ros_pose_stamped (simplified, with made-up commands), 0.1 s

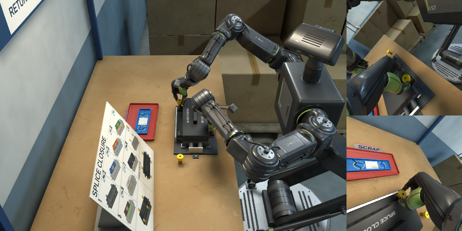R 528 -86 92, 0 0 -100, 68 -73 0, 10, tips 13 29 124, 15 63 125, 7 45 63, -10 42 56, -22 42 51. L 394 84 92, 0 0 -100, 29 96 0, 9, tips 15 -30 124, 15 -64 125, 6 -45 63, -10 -42 56, -22 -42 50. Base. Camera 491 1135 996, 4 -78 -63, -100 -3 -2
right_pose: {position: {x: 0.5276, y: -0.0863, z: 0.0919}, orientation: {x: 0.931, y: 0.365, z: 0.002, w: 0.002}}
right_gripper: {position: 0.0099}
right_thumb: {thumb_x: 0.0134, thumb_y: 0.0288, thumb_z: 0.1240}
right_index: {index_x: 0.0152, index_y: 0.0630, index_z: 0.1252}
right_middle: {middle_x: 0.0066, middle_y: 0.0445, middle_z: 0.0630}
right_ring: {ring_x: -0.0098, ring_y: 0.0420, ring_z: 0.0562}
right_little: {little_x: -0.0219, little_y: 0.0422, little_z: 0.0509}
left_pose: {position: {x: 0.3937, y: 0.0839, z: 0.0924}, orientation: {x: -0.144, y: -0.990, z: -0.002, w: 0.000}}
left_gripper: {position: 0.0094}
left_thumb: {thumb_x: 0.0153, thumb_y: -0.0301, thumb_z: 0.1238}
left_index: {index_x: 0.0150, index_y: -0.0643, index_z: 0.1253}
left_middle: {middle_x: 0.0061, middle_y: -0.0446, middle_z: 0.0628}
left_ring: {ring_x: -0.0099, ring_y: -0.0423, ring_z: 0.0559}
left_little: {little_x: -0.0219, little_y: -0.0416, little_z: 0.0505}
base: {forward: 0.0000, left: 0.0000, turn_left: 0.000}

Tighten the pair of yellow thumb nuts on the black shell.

right_pose: {position: {x: 0.5273, y: -0.0858, z: 0.0918}, orientation: {x: 0.991, y: 0.133, z: 0.002, w: 0.006}}
right_gripper: {position: 0.0000}
right_thumb: {thumb_x: 0.0165, thumb_y: 0.0430, thumb_z: 0.1199}
right_index: {index_x: 0.0170, index_y: 0.0496, index_z: 0.1209}
right_middle: {middle_x: 0.0066, middle_y: 0.0446, middle_z: 0.0631}
right_ring: {ring_x: -0.0106, ring_y: 0.0427, ring_z: 0.0555}
right_little: {little_x: -0.0213, little_y: 0.0414, little_z: 0.0513}
left_pose: {position: {x: 0.3933, y: 0.0846, z: 0.0924}, orientation: {x: -0.375, y: -0.927, z: -0.001, w: 0.000}}
left_gripper: {position: 0.0000}
left_thumb: {thumb_x: 0.0156, thumb_y: -0.0424, thumb_z: 0.1203}
left_index: {index_x: 0.0170, index_y: -0.0503, index_z: 0.1211}
left_middle: {middle_x: 0.0060, middle_y: -0.0446, middle_z: 0.0628}
left_ring: {ring_x: -0.0107, ring_y: -0.0437, ring_z: 0.0552}
left_little: {little_x: -0.0213, little_y: -0.0408, little_z: 0.0510}
base: {forward: 0.0001, left: 0.0000, turn_left: 0.000}
